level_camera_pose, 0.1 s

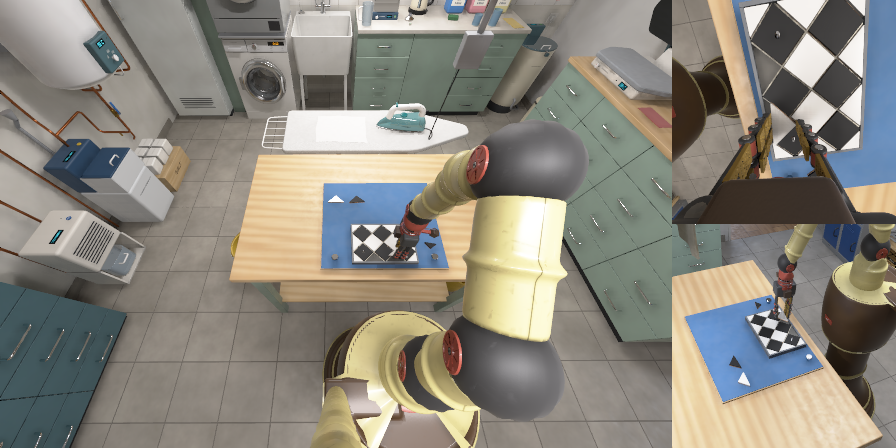R 250 853 391, 0 100 1, 11 -1 99, 38. Base. Camera 1809, 0 86 51, 100 0 0
R563713348500600501511499599038 B500500500

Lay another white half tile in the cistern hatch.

R561715345500600500500500600034
